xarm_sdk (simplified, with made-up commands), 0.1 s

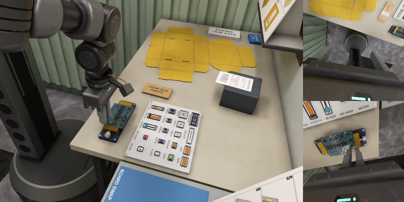R 417 -258 47, 0 0 -100, -9 -100 0, 13. L 362 136 308, 0 0 -100, 0 -100 0, 110. Base. Camera 637 -710 530, -14 75 -65, 98 21 4
right.set_servo_cartesian([416.5, -258.2, 46.9, -179.9, 0.0, -4.9])
right.set_gripper_position(100)
left.set_servo_cartesian([362.3, 136.3, 308.5, -180.0, 0.0, 0.1])
left.set_gripper_position(850)
base.move(0.0, 0.0, 0.0)

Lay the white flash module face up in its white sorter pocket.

right.set_servo_cartesian([415.7, -257.8, 42.7, -179.9, 0.0, -4.9])
left.set_servo_cartesian([362.2, 136.4, 308.4, -180.0, 0.0, 0.1])
